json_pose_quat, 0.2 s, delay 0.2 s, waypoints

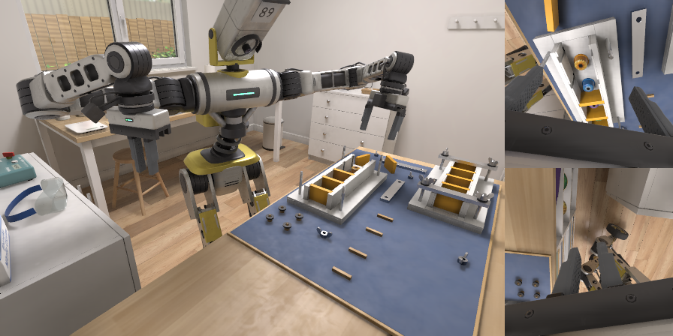R 330 -350 201, 0 0 -100, -78 -62 0, 22. L 350 358 175, 0 -21 -98, 99 -14 3, 110. Base. Camera 904 -432 452, -78 46 -42, 50 86 1
{"right": {"position": [0.330, -0.350, 0.201], "rotation": [0.001, -0.901, 0.434, 0.000], "gripper": 0.022}, "left": {"position": [0.350, 0.358, 0.175], "rotation": [0.079, 0.751, 0.652, -0.068], "gripper": 0.110}, "base": [0.000, 0.000, 0.000]}

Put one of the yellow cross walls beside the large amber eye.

{"right": {"rotation": [0.001, -0.903, 0.429, -0.001]}, "left": {"position": [0.350, 0.394, 0.180], "rotation": [0.012, 0.717, 0.697, -0.009]}}
